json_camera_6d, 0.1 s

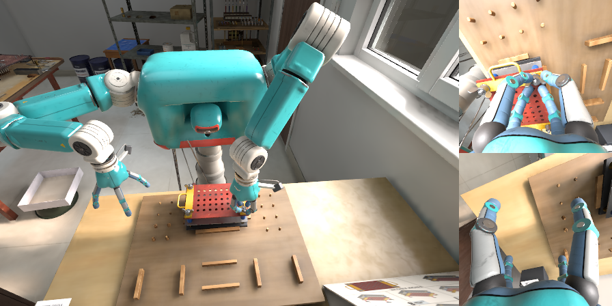R -322 125 645, -1 73 68, 52 58 -62, 126, tips 0 -73 123, 73 0 123, 0 73 123, -73 0 123. L 43 161 652, -1 74 67, 59 54 -59, 22, tips 0 21 127, 15 0 125, 0 -14 125, -15 0 125. Base. Camera 671, 1 -74 -67
{"right": {"position": [-0.322, 0.125, 0.645], "rotation": [0.853, -0.350, 0.387, 0.522, 0.581, -0.624], "gripper": 0.126, "thumb": [0.000, -0.073, 0.123], "index": [0.073, 0.000, 0.123], "middle": [0.000, 0.073, 0.123], "ring": [-0.073, 0.000, 0.123]}, "left": {"position": [0.043, 0.161, 0.652], "rotation": [0.804, -0.394, 0.445, 0.594, 0.543, -0.593], "gripper": 0.022, "thumb": [0.000, 0.021, 0.127], "index": [0.015, 0.000, 0.125], "middle": [0.000, -0.014, 0.125], "ring": [-0.015, 0.000, 0.125]}, "base": [0.000, 0.000, 0.000]}

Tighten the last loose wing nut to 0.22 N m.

{"right": {"position": [-0.321, 0.125, 0.645], "rotation": [0.853, -0.351, 0.387, 0.522, 0.581, -0.624], "gripper": 0.126, "thumb": [0.000, -0.073, 0.123], "index": [0.074, 0.000, 0.123], "middle": [0.000, 0.074, 0.123], "ring": [-0.073, 0.000, 0.123]}, "left": {"position": [0.043, 0.162, 0.652], "rotation": [0.822, -0.379, 0.424, 0.569, 0.555, -0.607], "gripper": 0.126, "thumb": [0.000, 0.074, 0.123], "index": [0.075, 0.000, 0.122], "middle": [0.000, -0.074, 0.123], "ring": [-0.073, 0.000, 0.123]}, "base": [0.000, 0.000, 0.000]}
